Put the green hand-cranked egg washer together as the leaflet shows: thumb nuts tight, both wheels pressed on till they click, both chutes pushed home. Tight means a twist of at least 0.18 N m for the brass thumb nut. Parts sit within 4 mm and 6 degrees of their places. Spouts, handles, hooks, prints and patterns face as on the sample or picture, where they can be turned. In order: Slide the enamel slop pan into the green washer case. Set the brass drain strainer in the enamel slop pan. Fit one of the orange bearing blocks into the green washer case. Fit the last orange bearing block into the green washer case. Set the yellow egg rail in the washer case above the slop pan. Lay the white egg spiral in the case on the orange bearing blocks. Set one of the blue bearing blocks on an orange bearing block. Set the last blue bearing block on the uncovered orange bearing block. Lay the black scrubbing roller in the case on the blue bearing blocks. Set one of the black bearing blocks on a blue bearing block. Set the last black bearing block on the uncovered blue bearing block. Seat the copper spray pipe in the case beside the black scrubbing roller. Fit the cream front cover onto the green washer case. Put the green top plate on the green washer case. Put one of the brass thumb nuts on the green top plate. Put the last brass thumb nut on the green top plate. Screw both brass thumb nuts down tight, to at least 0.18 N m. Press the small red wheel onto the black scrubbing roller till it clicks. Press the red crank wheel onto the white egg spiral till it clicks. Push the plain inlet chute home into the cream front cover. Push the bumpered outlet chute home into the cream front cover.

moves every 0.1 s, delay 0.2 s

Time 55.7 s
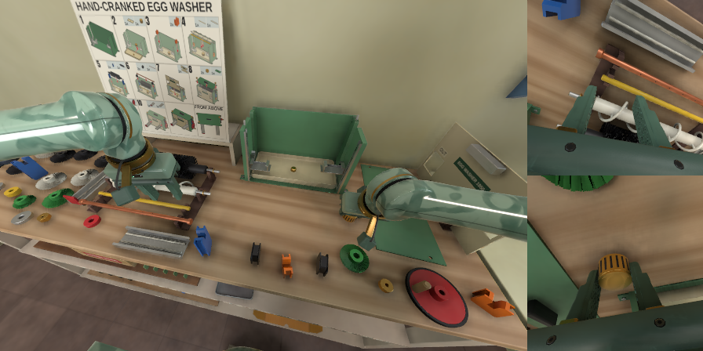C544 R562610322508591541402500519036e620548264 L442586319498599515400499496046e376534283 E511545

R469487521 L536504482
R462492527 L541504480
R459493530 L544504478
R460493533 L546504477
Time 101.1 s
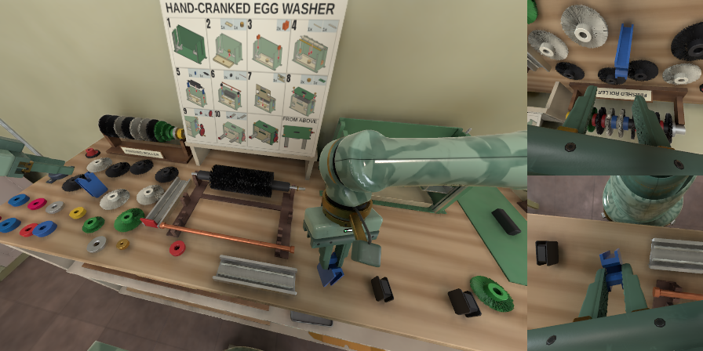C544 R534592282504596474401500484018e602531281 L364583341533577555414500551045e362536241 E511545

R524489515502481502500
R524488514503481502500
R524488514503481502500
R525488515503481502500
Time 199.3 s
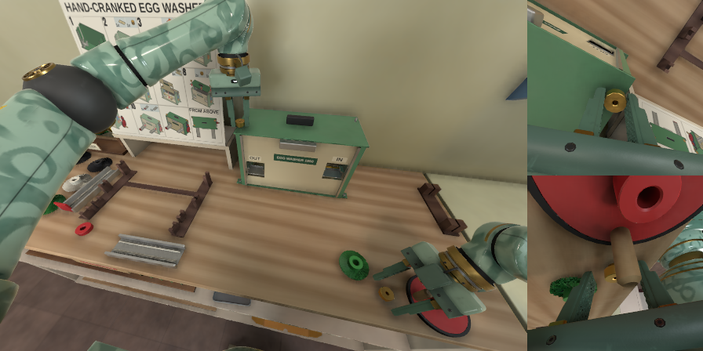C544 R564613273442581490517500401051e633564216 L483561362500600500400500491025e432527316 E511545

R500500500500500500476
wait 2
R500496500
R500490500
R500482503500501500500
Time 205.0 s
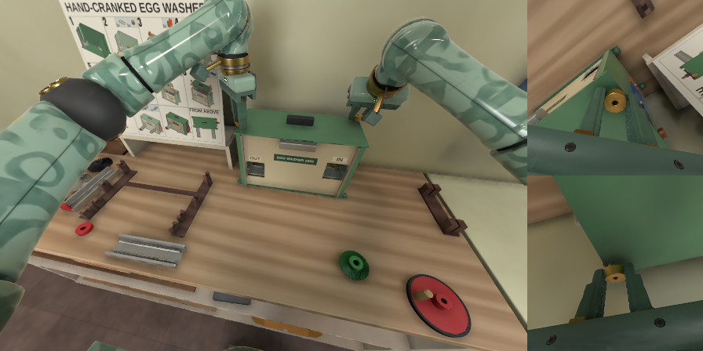C544 R567561371518581556405501530024e599541283 L484561362500600500461500592025e433531316 E511545

R501500500501543500500 L499500500500544500500e500500500
R501500500501537500500 L500500500500538500500
R501500500501529500510 L500500500500529500510e500498500
R501500500501517499508 L500500500500516500508
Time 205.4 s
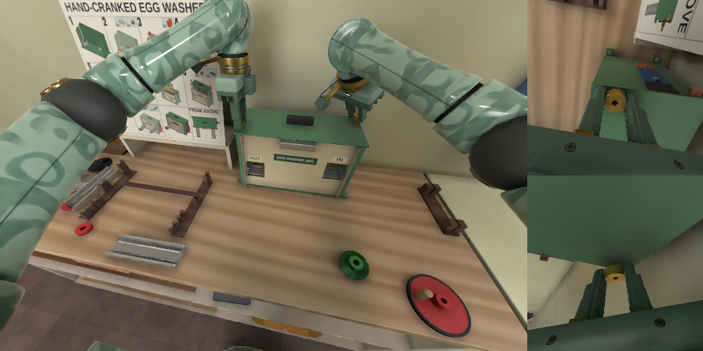C544 R567560370550581530448500585024e577532292 L484561362500600500532500595025e433531316 E511545

R500500500501500500500 L500500500500500500500
R500499500501482500500 L500499499500482500500
R501499500500470500500 L500499498500470501500
R500499500500465500500 L501499498500465500500
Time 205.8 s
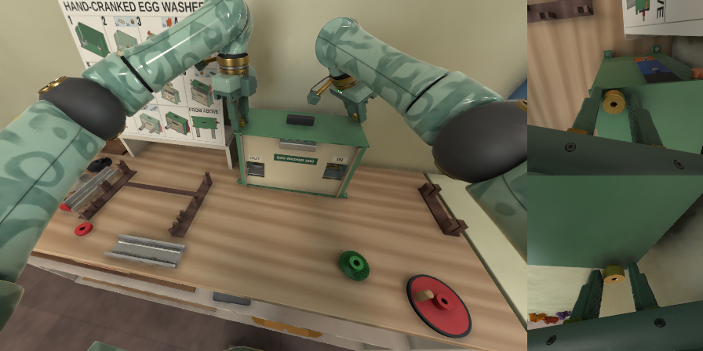C544 R567560370555581523462500592032e565530293 L484561361500600500546500589033e433531316 E511545

R499500500500456501500 L500499499500456500500
R498500500500446500500 L499499500500447500500
R499500499500441500500 L500499499500442500500
R499499499500440500500 L500499499500441500500
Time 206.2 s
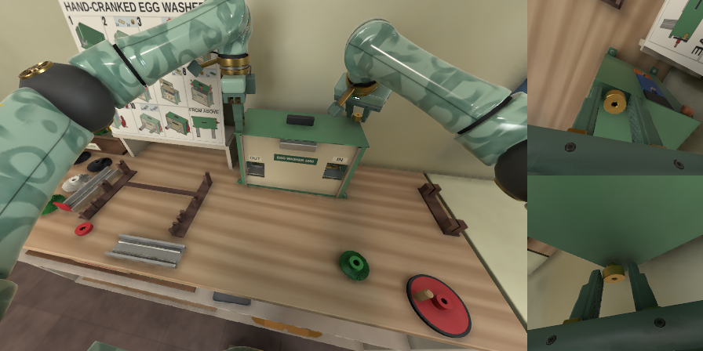C544 R567561371533581549417500556032e587536289 L484561361500600500489500599033e432526315 E511545

R498499500500440500500 L499499500500440500500
R498499500500441501500 L500499500500441500500
R499499500500442501500 L500499500500443500500
R499499499501444500486 L500499499500445500486
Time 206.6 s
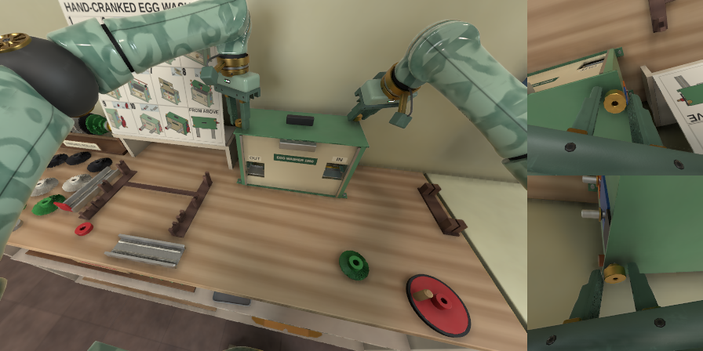C544 R566561371484581556404501472032e603545281 L483561361500600500416500555033e431519314 E511545

R498499498502460500500 L499500499500461500500
R500499499501483500500 L499500499500483500500
R501499500500511499500 L500500499500511500500
R501500501500537499500 L500500499500536500500
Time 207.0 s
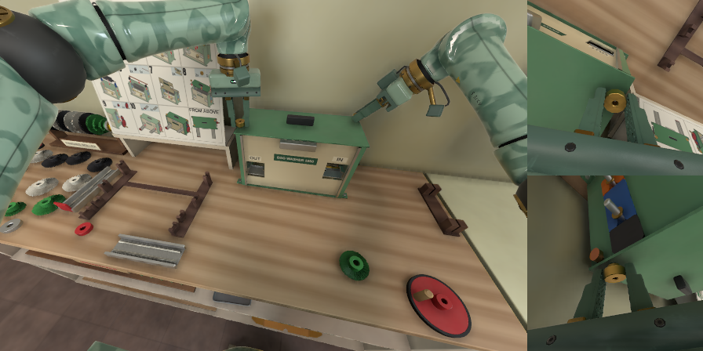C544 R566561370452581534442499419025e597544284 L484561361500600500400500492025e431513312 E511545

R502500501500552499490 L500500500500552500493
R502500500500557500500 L500500500500558500500
R502500500500559500500 L500500500500560500500
R502500499500559501500 L500500500500560500500
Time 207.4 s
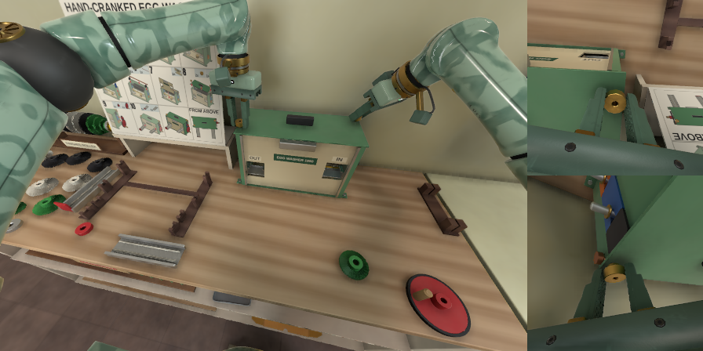C544 R566561371478581554408500461025e603546281 L484561361500600500410500545024e431517313 E511545

R502500499500559501500 L500500500500560500500
R501500499501559500500 L500500500500560500500
R501500499501554500500 L500500500500555500500
R501500499501545500500 L500500500500545500500
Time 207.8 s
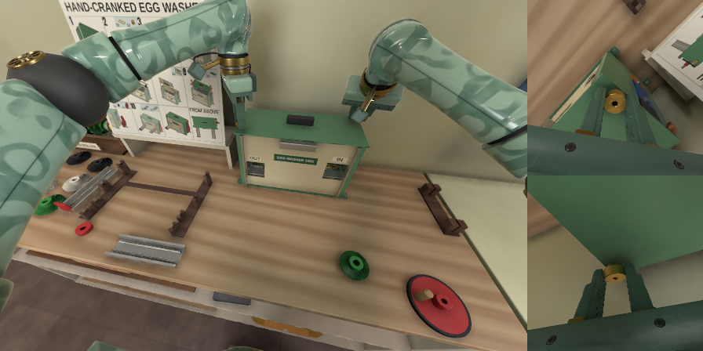C544 R567561371527581552411501546025e596538285 L484561361500600500478500597024e431523315 E511545

R501500499501539500500 L500500499500538500500
R500500499501532500510 L500500499500532500510
R500500499501519500507 L500500499500520500500
R500500500501503500500 L501499499500504500500
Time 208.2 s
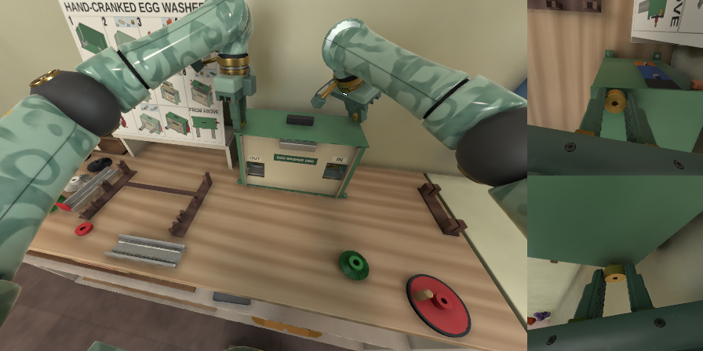C544 R567561370554580525458501591025e573531293 L483561361500600500541500591026e432529316 E511545

R500499501501484500500 L501499499500485500500
R500499500500471501500 L501499499500471500500
R500500499500466501500 L500499499500466500500e498494499
R499500500500458500500 L500499499500458500500
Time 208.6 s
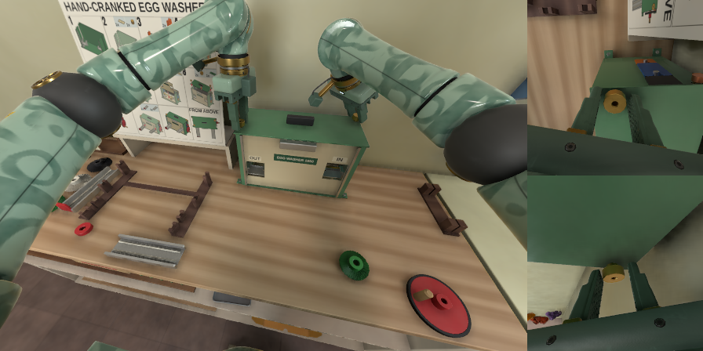C544 R567561371553580528454500589032e569530293 L483561361500600500538500592034e432529316 E511545

R498501500500448500500 L500500499500449500500
R498499500499441500500e552521475 L500498500500442500500
R499499499500440500500 L500498499500440500500
R498499500500440501500 L499499500500441500500
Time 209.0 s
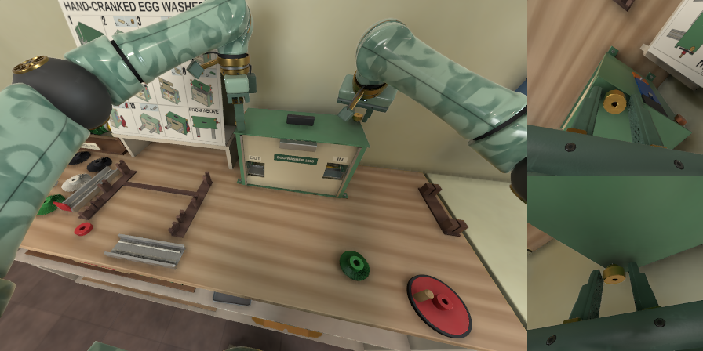C544 R567561371524581554409500541032e592537287 L484561361500600500472500596034e431525315 E511545

R498499500500440501500 L499500500500441500500
R498498500501441501500 L500500500500442500500
R498499499501443500500 L500499499500444500500
R498499498501456500485 L499499499500457500485
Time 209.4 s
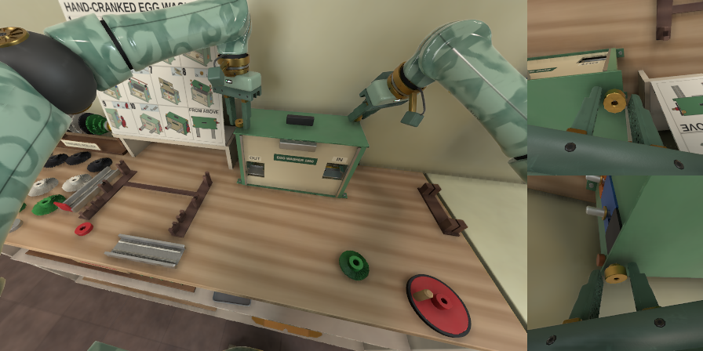C544 R566561371474581552410500456032e604545280 L483561361500600500408500540034e431518313 E511545

R498499498501477500500 L499499499500478499500
R501499500501505500500 L500499499500505499500
R502499501500533499500 L500499499500532500500
R502499501500550499500 L500499499500550500492
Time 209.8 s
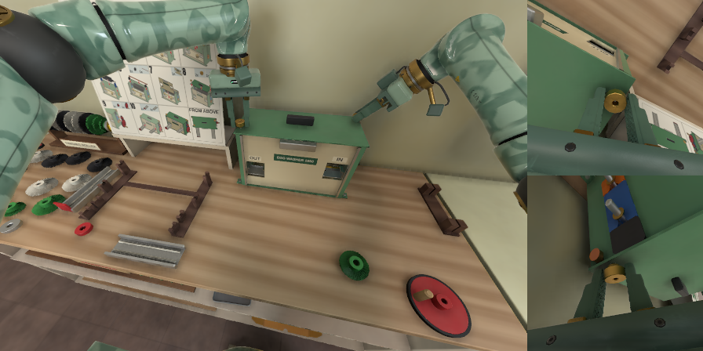C544 R565561370452581533442499418025e597542284 L484561361500600500400500492025e431513312 E511545

R503499500500558500490 L500499499500558500500
R503499500500560500500 L500499499500560500500
R502499499500559500500 L500499499500560499500
R502500499501559500500 L499499499500560500500
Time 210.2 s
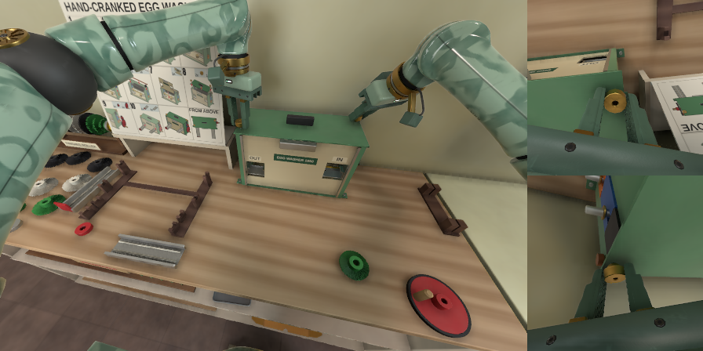C544 R566561371487581557403500477024e604544280 L484561361500600500419500559025e431518313 E511545

R501500499501559500500 L499499499500560500500
R501499498501556500500 L500499499500557500500
R501499498501547500500 L500499499500548500500
R500499499501539500500 L500499499500539499500
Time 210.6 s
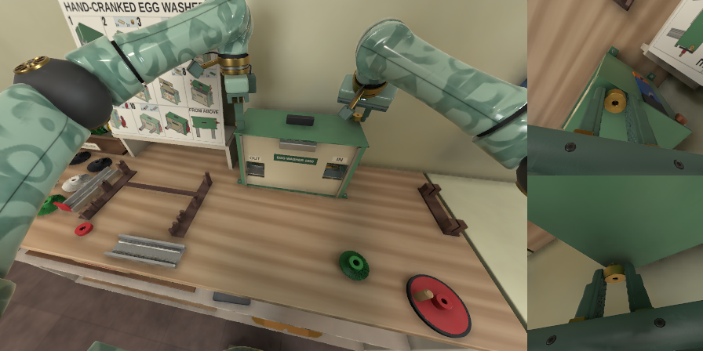C544 R567561371536581546420501560024e592535287 L484561361500600500494500600025e431525315 E511545

R500499499501534500510 L500499500500534499510
R499499499501522499508 L500499500500522500508
R499499499501509500500 L500499499500509500500
L501500498500502500500
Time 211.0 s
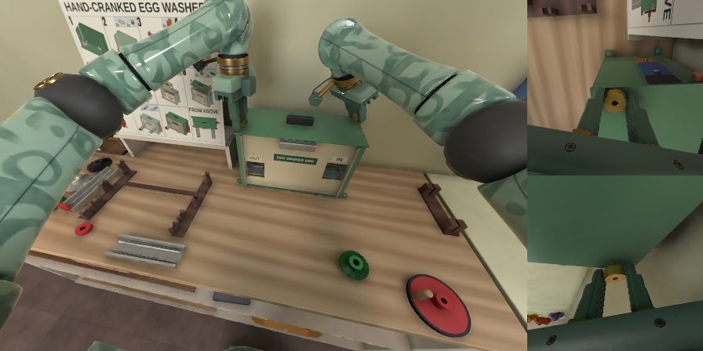C544 R567561370555581521465500594034e568530293 L484561362500600500548500588035e432530316 E511545

hold
hold
hold
hold
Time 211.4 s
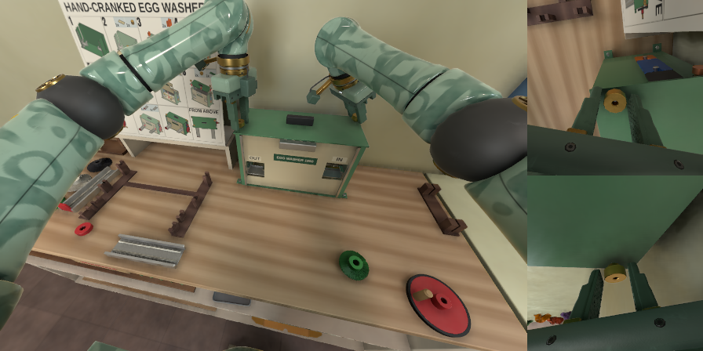C544 R567561370556581519468500595032e563529293 L483561361500600500552500586033e433530316 E511545

hold
R500499500500486500500 L500499499500486500500
R500499501500472499500 L500499499500472500500
R501499499500467500500 L501499499500467500500
R500500499500460501500 L500499499500461500500
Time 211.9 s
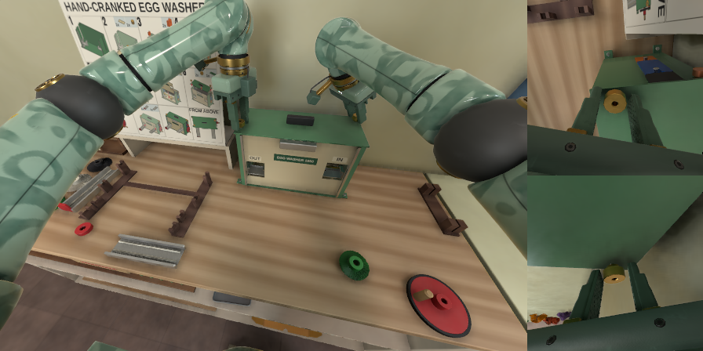C544 R567561371554581523461500592032e568530293 L484561361500600500545500589033e433529316 E511545

R498500500500450501500 L499499500500451500500
R499500500500443500500 L500498500500444500500e498487497
R499499500500440500500 L500499499500441500500
R498499500500440500500 L499500499500440500500
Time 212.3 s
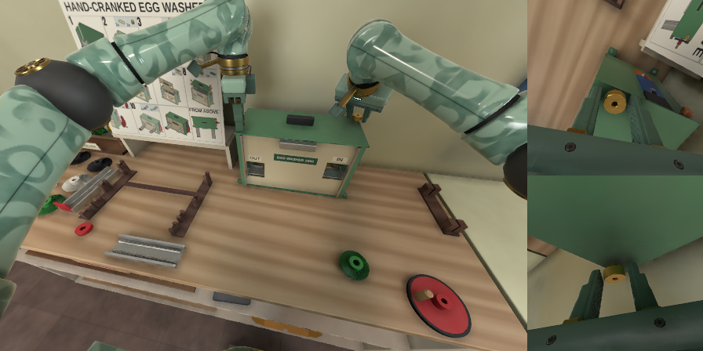C544 R567561371532581550416500554032e591536287 L484561361500600500487500599033e431524315 E511545

R498499500500440500500 L499499500500440500500
R498499499501442501500 L500499500500442500500
R498499499501444501500 L500499499500444500500
R498499499501453500485 L500499499499453500485
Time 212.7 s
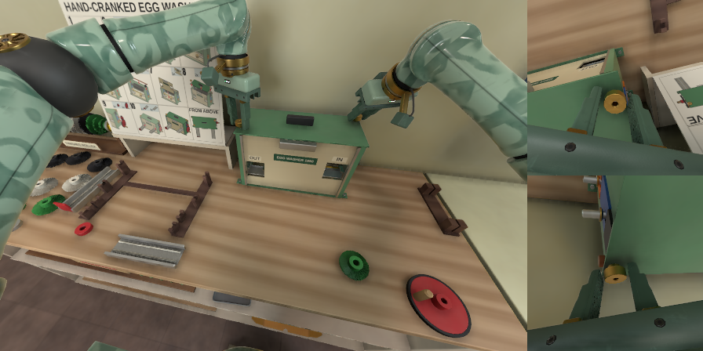C544 R566561371483582555405500470032e604544280 L483561361500600500415500553033e431518313 E511545

R498499499501472500500 L499499500499473500500
R499499499501498499500 L500499499500499500500
R501500501500527499500 L500499499501527500500
R502500501500547499500 L500499499500547499494
